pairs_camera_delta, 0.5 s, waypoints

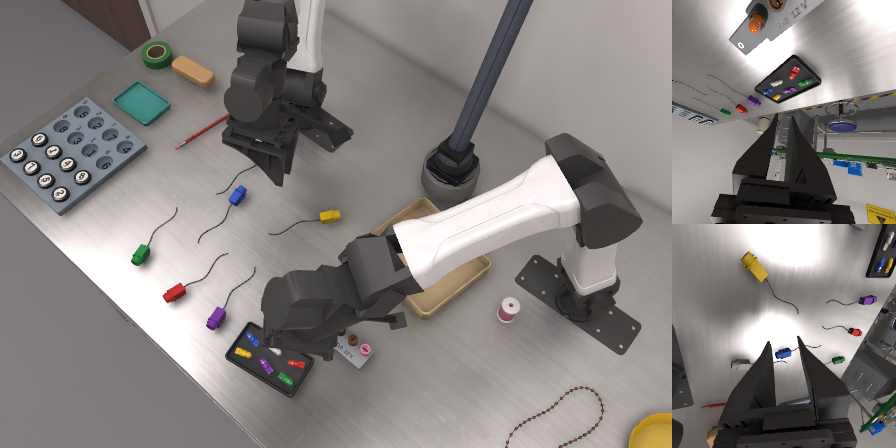R -87 -82 1026, -15 74 66, -28 61 -74, 34. L -51 168 876, -56 38 74, 0 89 -46, 16. Camera 1739, -1 -51 -86

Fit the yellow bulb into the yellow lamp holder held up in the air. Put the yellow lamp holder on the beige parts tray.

R: position x=+58 y=+37 z=+11 rotation rx=+18.9 ry=-24.8 rz=-10.7 | L: position x=-75 y=+4 z=+37 rotation rx=-5.6 ry=+17.2 rz=+10.6
